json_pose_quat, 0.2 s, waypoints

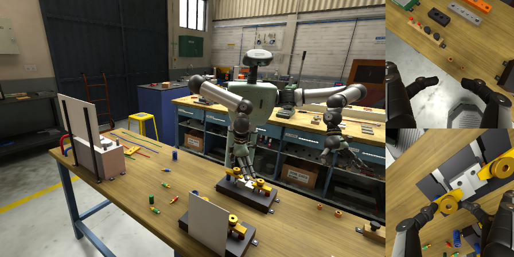R 555 -104 124, 1 0 -100, 86 51 1, 46, tips 0 -33 145, 23 101 131, 0 31 146, -23 102 129. L 588 334 189, 57 2 -82, 4 -100 0, 39, tips 0 30 129, 23 -101 131, 0 -28 131, -23 -103 129. Base. Camera 1435 -231 655, -93 -11 -35, -12 99 2
{"right": {"position": [0.555, -0.104, 0.124], "rotation": [0.003, 0.497, 0.868, 0.002], "gripper": 0.046, "thumb": [0.000, -0.033, 0.145], "index": [0.023, 0.101, 0.131], "middle": [0.000, 0.031, 0.146], "ring": [-0.023, 0.102, 0.129]}, "left": {"position": [0.588, 0.334, 0.189], "rotation": [0.006, -0.955, -0.019, -0.296], "gripper": 0.039, "thumb": [0.000, 0.030, 0.129], "index": [0.023, -0.101, 0.131], "middle": [0.000, -0.028, 0.131], "ring": [-0.023, -0.103, 0.129]}, "base": [0.000, 0.000, 0.000]}

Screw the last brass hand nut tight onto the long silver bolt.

{"right": {"position": [0.554, -0.105, 0.123], "rotation": [0.008, 0.289, 0.957, -0.001], "thumb": [0.000, -0.032, 0.145], "index": [0.023, 0.103, 0.129], "middle": [0.000, 0.032, 0.146], "ring": [-0.023, 0.103, 0.129]}, "left": {"position": [0.587, 0.334, 0.189], "gripper": 0.040, "index": [0.023, -0.103, 0.128], "middle": [0.000, -0.027, 0.131]}}
